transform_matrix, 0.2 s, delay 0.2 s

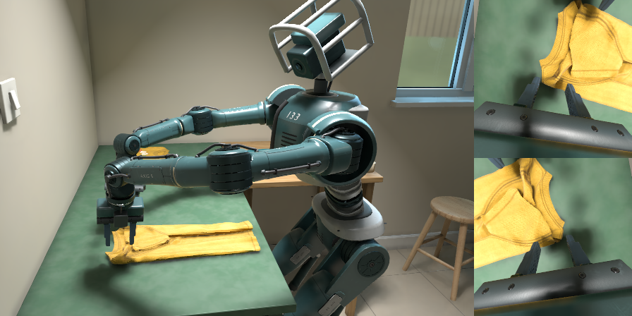R 595 -17 64, 7 22 -97, 99 -11 5, 49. L 589 138 69, 10 -19 -98, -99 -16 -7, 48. Base. Camera 436 1079 616, -15 -93 -33, -99 15 3
right matrix: 0.095 0.993 0.069 0.595 0.969 -0.108 0.224 -0.017 0.230 0.045 -0.972 0.064; gripper: 0.049
left matrix: 0.140 -0.985 0.099 0.589 -0.970 -0.156 -0.186 0.138 0.199 -0.070 -0.978 0.069; gripper: 0.048
base: 0.000 0.000 0.000

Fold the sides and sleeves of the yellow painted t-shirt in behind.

right matrix: 0.109 0.994 0.002 0.606 0.979 -0.108 0.175 -0.016 0.174 -0.017 -0.985 0.050
left matrix: 0.147 -0.989 0.021 0.601 -0.976 -0.149 -0.157 0.137 0.158 0.003 -0.987 0.054
